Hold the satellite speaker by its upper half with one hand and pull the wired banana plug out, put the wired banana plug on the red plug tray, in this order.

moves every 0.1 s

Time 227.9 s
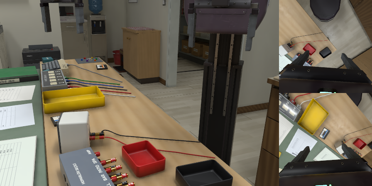C519 R443520451500600500591500458110e471430521 L544523395500600500591500458110e615446413

R502499501500500500492 L502499501
R503499496498499500500 L493500501500502502500e493498503
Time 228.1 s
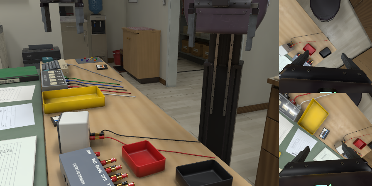C519 R443520451500600500591500458110e471430521 L543523395500600500591500458110e615446413

R506499489495497501500e492509501 L480502502501504504477e485494507
R508500483492495502500e490512504 L467503502502507507500e478493510
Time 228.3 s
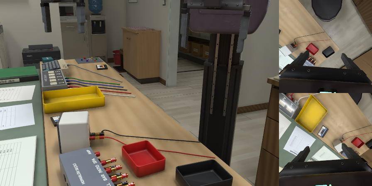C519 R445520448499600495592499461105e470432522 L537523395496600501589504454107e613445414

R509501480490493502500e492510505 L456504503503510510460e475499509
R511500477489492502500 L452504504503511511465e474509505
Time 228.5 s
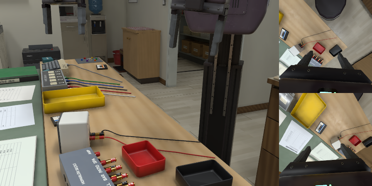C519 R446520443498599487594497467102e468434524 L526525396489599504584512447078e607444416

R512499477488492502500 L453504503503511512460e474515502
R511499478488492501500 L456505504504512512471e476517502
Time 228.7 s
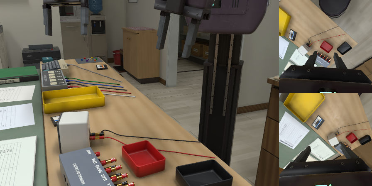C519 R449520437498597478596496473102e467436526 L516526396481598508578520441049e602447417

R510499480488492501500 L458504504504512512462e478517503
R509500481488493502500 L461504504503512513500
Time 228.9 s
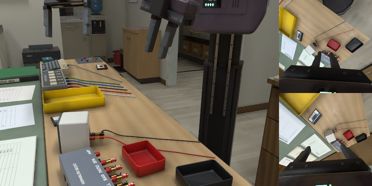C519 R450520433499595469598495479102e465438528 L506527397473595514570529434021e597450418

R508499483488493502500 L465503505503512513500
R508500484488492502500 L468503505504511512500
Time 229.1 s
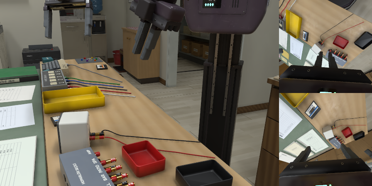C519 R452520429499592460599494485102e464441530 L498528398466592519560537429018e594454418

R507500485488492502500 L471503505504511512500
R507500487489492502500 L475503505503512512500
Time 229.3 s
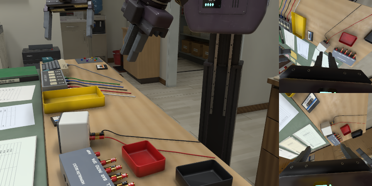C519 R453521425501588452600495492102e462443532 L491528399460588525550544425018e590458419

R506500488489492502500 L479502505503512512500
R506500489488493502500 L483501505504512513500
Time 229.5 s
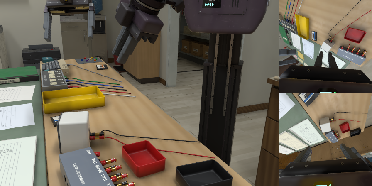C519 R454521422503584445600496499102e461446534 L487529400455584531538550422018e588461419

R505500490488493501500 L486502505504511512500
R505500492489492501500 L489502505503510511500
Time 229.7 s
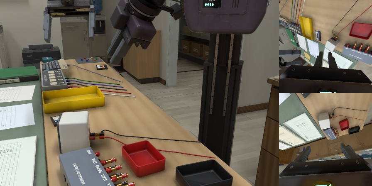C519 R455521420505578438600497505102e459450537 L483530401451578538527555421018e586465419

R504500494490493502500 L492501505503510511500
R503500496492495502500 L496500504503508509500
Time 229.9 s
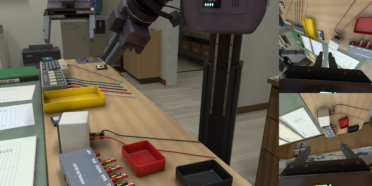C519 R455522419507574433600499510102e458454540 L481530401448573543517559421018e585468419

R503499497494496501500 L499500504502506506500
R503499499496497500500 L501500503501504504500
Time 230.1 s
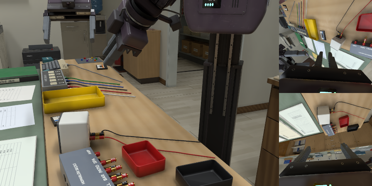C519 R456522418509571430599500513102e458456541 L481530402447571547511560421018e584470420

R502499501498499500500
hold
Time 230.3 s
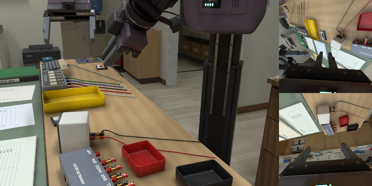C519 R456522418509570430599500513102e458457542 L480530402447570547510560421018e584471420

hold
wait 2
L503499501
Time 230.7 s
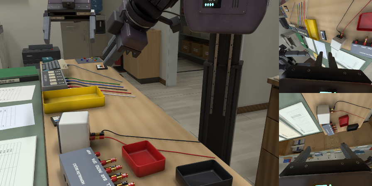C519 R456522418509571430599500513102e458458542 L481530402447570547510560421018e584471420

R502498502 L504498502
R503498502 L505498503
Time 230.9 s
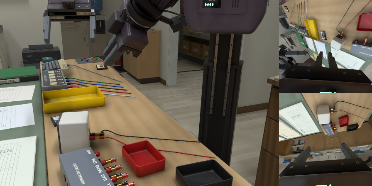C519 R456521418509571430599500513102e458458542 L481530402447570547510560421018e585470419

hold
hold
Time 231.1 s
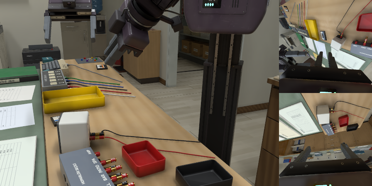C519 R456521418509571430599500513102e458458542 L481530402447570547510560421018e586470419

hold
R501500501
R501503501e500502496 L502503502e497505502
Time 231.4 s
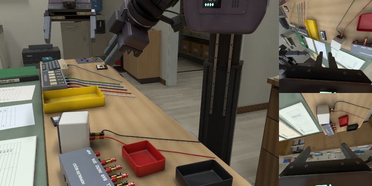C519 R456522418509571430599500513102e458458542 L481530402447570547510560421018e586470419

R501508501e500508496 L502509502e497511502
R502514501e500514497 L503514501e496518503
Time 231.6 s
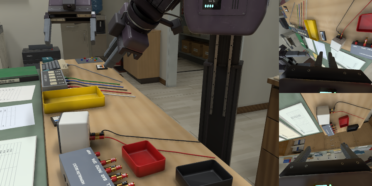C519 R456524418509571430599500513102e458460542 L481532402447570547510560421018e586472419

R502519501e500517497 L502519500e496522503
R501523501e500518496 L502523501e496525503
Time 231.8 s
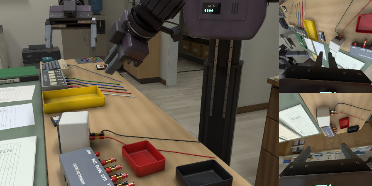C519 R456528418509571430599500513102e458464542 L481537402447570547510560421018e586476419

R501523501e500519496 L502524502e495526503
R501521501e500519497 L502521501e496524503
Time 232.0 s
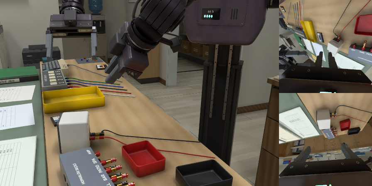C519 R456534418509571430599500513102e458469542 L481542402447570547510560421018e586482419

R502518501e500519497 L503519501e496523503
R502518502e500518497 L503518501e496523503
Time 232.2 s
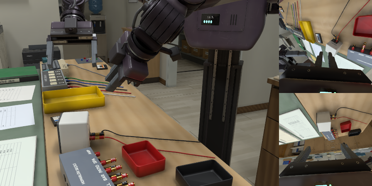C519 R456538418509571430599500513102e458473542 L481547402447570547510560421018e586486419

R502519502e500519497 L502519502e496523503
R501520501e500519496 L502520502e496523503
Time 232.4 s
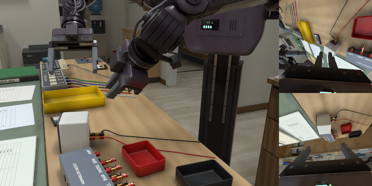C519 R456543418509571430599500513102e458478542 L481552402447570547510560421018e586491419

R501519501e500518496 L502520501e496523503
R501519501e500518496 L502519501e496523503
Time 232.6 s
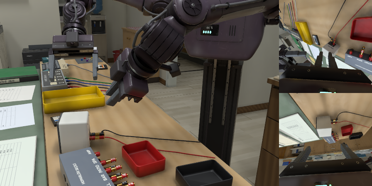C519 R456548418509571430599500513102e458482542 L481556402447570547510560421018e586495419

R502519501e500519496 L502518501e496523503
R502519501e500520497 L502519501e496523503
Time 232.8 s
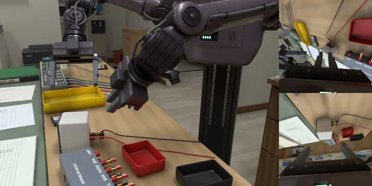C519 R456552418509571430599500513102e458487542 L481561402447570547510560421018e586500419

R501519501e500519497 L503520501e496523502
R501518501e500518496 L503519502e496522502
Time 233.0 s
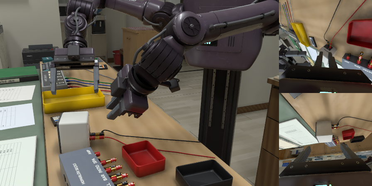C519 R456557418509571430599500513102e458492542 L481565402447570547510560421018e586505419

R501518501e500517496 L502518501e496522502
R501518501e500517497 L502518501e496522503
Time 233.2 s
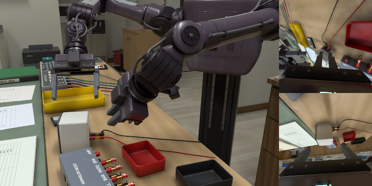C519 R456561418509571430599500513102e458496541 L481570402447570547510560421018e586509419

R501515501e500517497 L502515501e496520503
R502510501e501515498 L502510501e497517502
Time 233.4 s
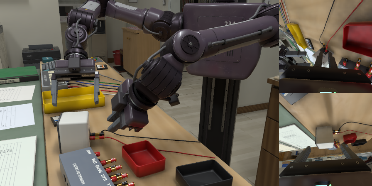C519 R456565418509571430599500513102e458500542 L481574402447570547510560421018e586513419

R502504501 L502504502
hold
